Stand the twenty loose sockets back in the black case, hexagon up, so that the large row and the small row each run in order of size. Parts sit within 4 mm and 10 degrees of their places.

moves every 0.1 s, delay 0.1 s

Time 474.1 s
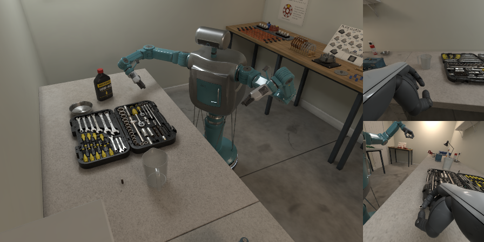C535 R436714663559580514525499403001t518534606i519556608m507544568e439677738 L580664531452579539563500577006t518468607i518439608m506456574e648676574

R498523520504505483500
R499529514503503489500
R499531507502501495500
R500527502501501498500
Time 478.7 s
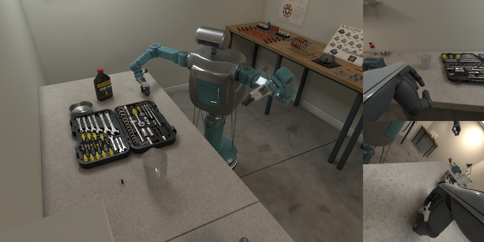C535 R434734670490599489561497421013t518527607i517567608m506543574e452680757 L580664531452579539563500577006t518468607i518439608m506456574e648676574

R501499501496496509500
hold
R500500500
R500500500500500500500
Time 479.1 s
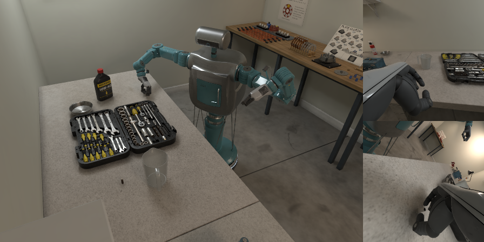C535 R434733670480597483565500424013t518527607i517567608m506543574e454680759 L580664531452579539563500577006t518468607i518439608m506456574e648676574

hold
hold
Rt500505500i500495500
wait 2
Ri501495500
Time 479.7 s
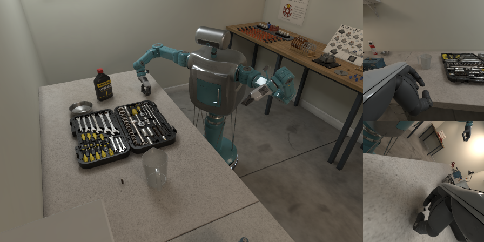C535 R434733670480597483565500424008t518531607i518563608m506543574e454680759 L580664531452579539563500577006t518468607i518439608m506456574e648676574

Rt500501500i501495500
Rt500502500i501495500
Rt500503500i500495500
Rt500503500i500495500
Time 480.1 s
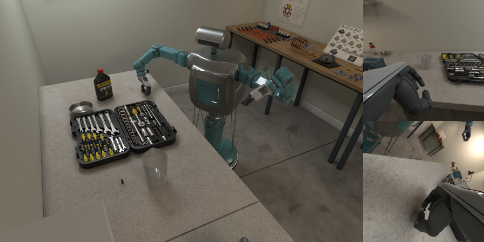C535 R434733670480597483565500424003t518533607i519558608m506543574e454680759 L580664531452579539563500577006t518468607i518439608m506456574e648676574

Rt500503500i500495500
Rt500499499i500499499
Rt500501498i500498498m500500498
Rt501502497i501497497m500500497
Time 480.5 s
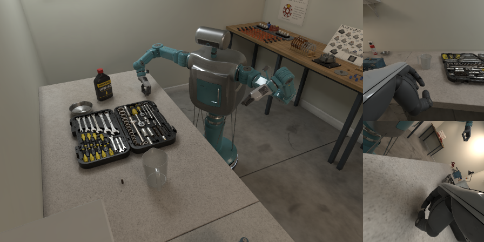C535 R434733670480597483565500424001t517533607i519556608m506543574e454680759 L580664531452579539563500577006t518468607i518439608m506456574e648676574

Rt501504498
Rm500500497
Rm500500497
Ri500496499m500500497
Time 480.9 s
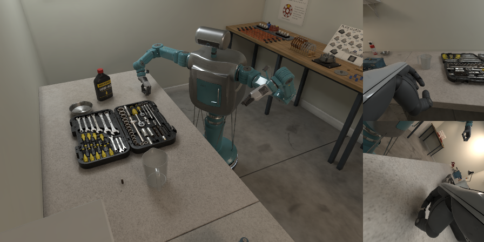C535 R434733670480597483565500424000t518535606i519555608m506544571e454680759 L580664531452579539563500577006t518468607i518439608m506456574e648676574

Rm500500497
hold
R500499500m500500497
R500498500
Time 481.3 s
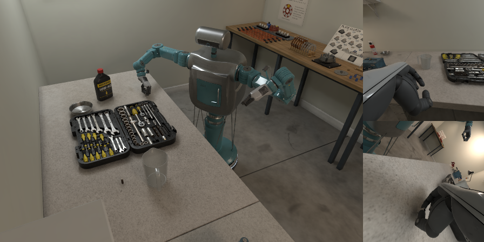C535 R434733670480597483565500424000t518535606i519555608m506544567e454680759 L580664531452579539563500577006t518468607i518439608m506456574e648676574

R500495500
R500493500i501496498m500501499
R501491500
R501488500
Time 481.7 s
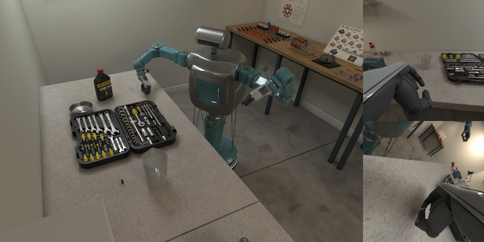C535 R434731670480597483565500424000t518535606i519555608m506544565e454680759 L580664531452579539563500577006t518468607i518439608m506456574e648676574

R500481499
R500474498
R501465493501500498500
R503458485502500497500
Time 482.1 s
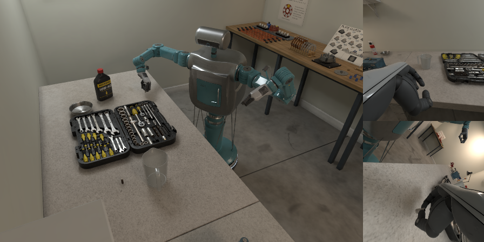C535 R435722670481597483565500424000t518535606i519555608m506545565e453679758 L580664531452579539563500577006t518468607i518439608m506456574e648676574

R506463472504499495500
R510473461506500492500
R511484453507500490500
R512490450507500490500
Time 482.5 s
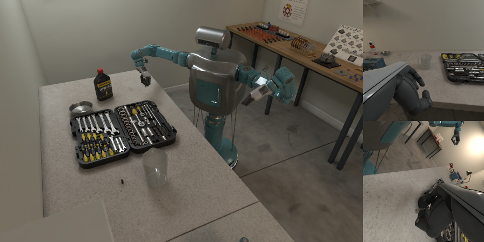C535 R438708657489599490565499424000t518535606i519555608m506545565e441675742 L580664531452579538563500577006t518468607i518439608m506456574e648676574

R512494450507500490500
R512497450506501490500e481489447
R512501449506501490500
R511504449506500491500
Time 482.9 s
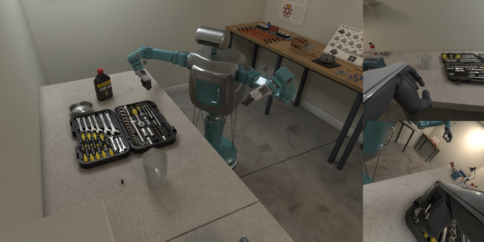C535 R444706637504600500564497423000t518535606i519555608m506545565e433671719 L580664531453579538563500577006t518468607i518439608m506456574e648676574

R511512452506500491500
R510518456506501492500t500502499i501496497
R507523469504501494500
R504525482502500497500
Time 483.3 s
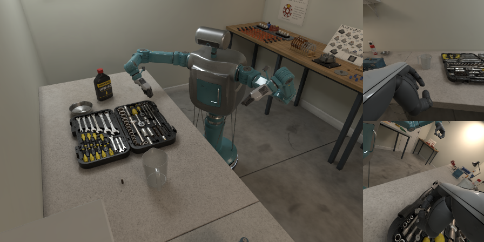C535 R449712618517598510564497423000t518535606i519555608m506545565e431673698 L580664531453579538563500577006t518468607i518439608m506456574e648676574

R502523492500500499500
R501519496
R500514499e500502500
R500511499500500500500
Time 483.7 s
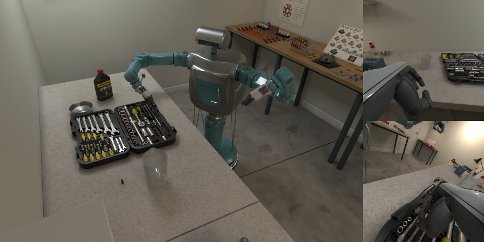C535 R450721614519598511564496423000t518535606i519555608m506545565e432676696 L580664531452579539563500577006t518468607i518439608m506456574e648676574

hold
R500502500
hold
hold
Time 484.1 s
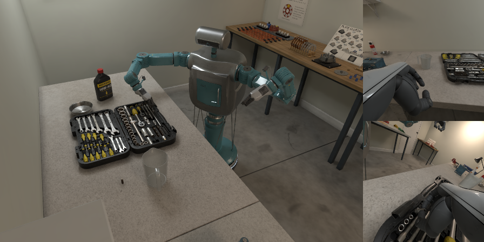C535 R450723614519598511564496423000t518534606i519555608m506545565e432676695 L580664531452579539563500577006t518468607i518439608m506456574e648676574

hold
R500502502495501504500
R501503503491502508500
R502504504493501506500
R502504502
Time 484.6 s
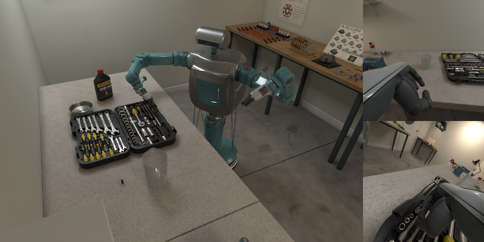C535 R450724615513599503563494422000t518534606i519555608m506545565e431676701 L580664531452579539563500577006t518468607i518439608m506456574e648676574

R500505500
R500504500
R500503500
R499502499
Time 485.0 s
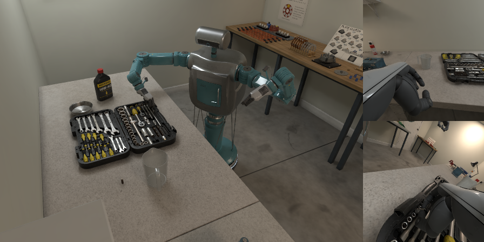C535 R450725615512599502563494423000t518534606i519555608m506545565e431677701 L580664531452579539563500577006t518468607i518439608m506456574e648676574

R499502499499500501500
R499501499498500502500
R499501500497500504500
R500500500495500507500
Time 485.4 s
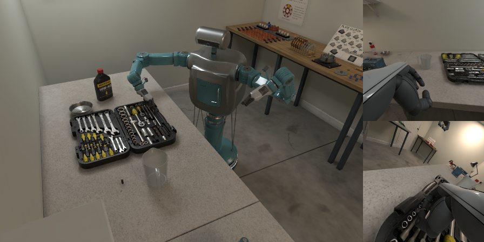C535 R450726614510599500563494423000t518534606i519555608m506545565e431677702 L580664531452579539563500577006t518468607i518439608m506456574e648676574

R501500501493501509500
R502500502491501510500
R503500503490500512500
R503500503489500513500
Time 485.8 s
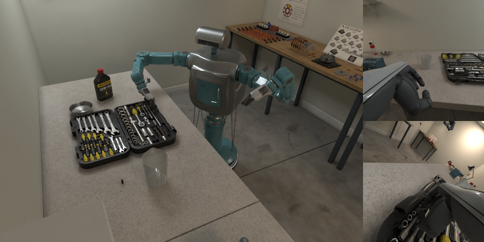C535 R450726614497599489563494423000t518534606i519555608m506545565e431676708 L580664531452579539563500577006t518468607i518439608m506456574e648676574

R503500503489500513500
R503501503490500512500
R503501503493500509500
R502501502495500506500
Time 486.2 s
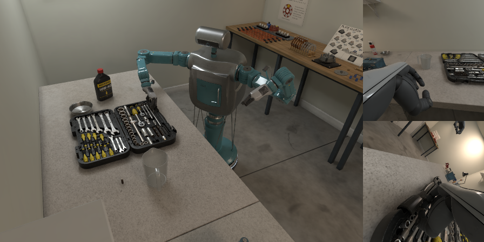C535 R450726615479594474565493424000t518534606i519555608m506545565e432677715 L580664531452579539563500577006t518468607i518439608m506456574e648676574

R501501501497500503500e501497503
hold
hold
hold
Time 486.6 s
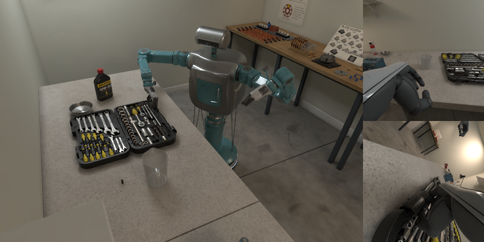C535 R451726615476592471565493424000t518534606i519555608m506545565e432676716 L580664531452579538563500577006t518468607i518439608m506456574e648676574

hold
Rt500501500i500498499
Rt499500500i500499500
Rt500499500i500501500
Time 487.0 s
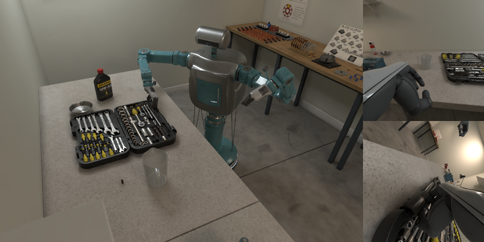C535 R451726615476593471565493424000t518534606i519555608m506545565e432676716 L580664531452579539563500577006t518468607i518439608m506456574e648676574

Rt500498500i500502500
Rt501497500i500503500
Rt500497500
Rt500499500i499504500m500499503
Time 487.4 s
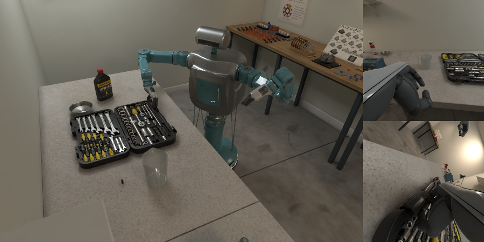C535 R451726615476593471565493424004t518532606i519557608m506545565e432676716 L580664531452579539563500577006t518468607i518439608m506456574e648676574

Rt500502500m500499505
Rm500500506
Rm500500506
hold
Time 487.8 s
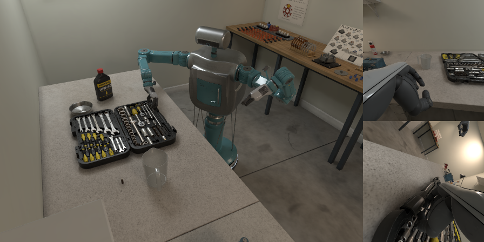C535 R451726615476593471565493424004t518533606i518561608m506544570e432676716 L580664531452579539563500577006t518468607i518439608m506456574e648676574

hold
R499490500m500500502
R496480500500502500500
R489475500501507499500
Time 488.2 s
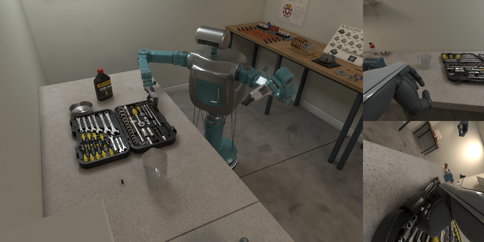C535 R450724615476593471565493424004t518533606i518561608m506543574e432675716 L580664531452579539563500577006t518468607i518439608m506456574e648676574

R483476500502511498500t499497500i499503500
R476484499502514497500t499491501i499508500
R472494499502517497500t498488501i498511500
R469500499502519497500
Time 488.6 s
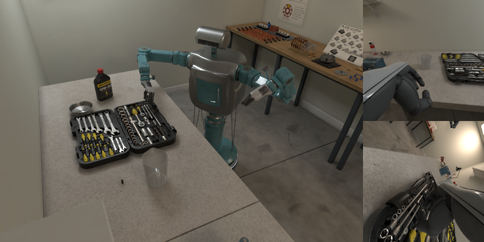C535 R442716615474594477551493414011t517529607i517566608m506544574e432673716 L580664531452579539563500577006t518468607i518439608m506456574e648676574

R469501499501519496500t499495499
R469501499501518496500
R469502499501518497500
R469502499501518497500
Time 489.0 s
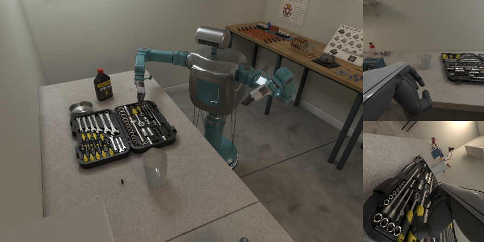C535 R429716615475596486525493404021t516522606i516572608m506544574e432673715 L580664531452579539563500577006t518468607i518439608m506456574e648676574

R469502500501519496500
R469501500500519496500e499497494
R469502499500518496500e499496493
R469501499499518496500
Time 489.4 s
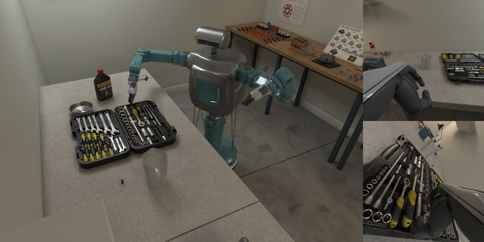C535 R416717615478597494498493400021t516522606i516572608m506544574e432672713 L580664531452579539563500577006t518468607i518439608m506456574e647676574

R469501500499519497500
R469502501499519497500
R469502500499518496500
R469502500499518496500
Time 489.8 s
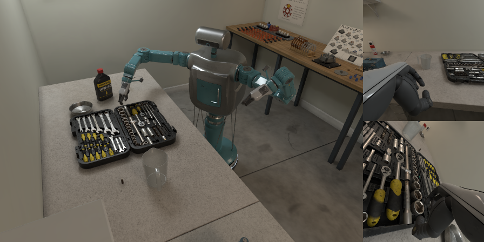C535 R403718615483599498471493405021t516522606i516572608m506544574e431672709 L580664531452579538563500577006t518468607i518439608m506456574e647676574

R469501500498519497500
R469501500498519497500
R469502500498518497500
R469502500497518497500
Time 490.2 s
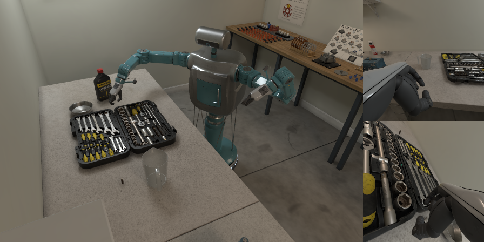C535 R390718615489599500446493416021t516522606i516572608m506544574e431673704 L580664531452579538563500577006t518468607i518439608m506456574e647676574

R469502500497518498500e500497482
R470502500497518498500
R473501500497516498500
R478501501498513499500
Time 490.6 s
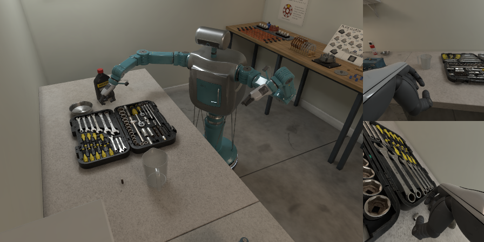C535 R378719615493600498426493433021t516522606i516572608m506544574e432672696 L580664531452579538563500577006t518468607i518439608m506456574e648676574

R482501500499511499500
R487501500499508500500
R490501500499506500500
hold
